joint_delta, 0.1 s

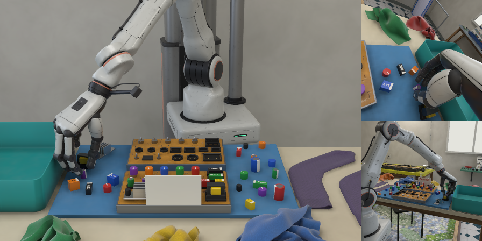R joints 40 18 101 -35 33 32, 548 -443 50, 0 0 -100, 50 -87 0, 21, tips 22 45 176, 33 87 178, 9 88 178, -14 57 94, -30 55 85. Torso joints 363. Base. Camera 1850 -422 684, -91 17 -37, 19 98 -1

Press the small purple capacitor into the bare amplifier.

R500503505495490512500t500500500i500501500m500500500r500500500l500500500 B500500500
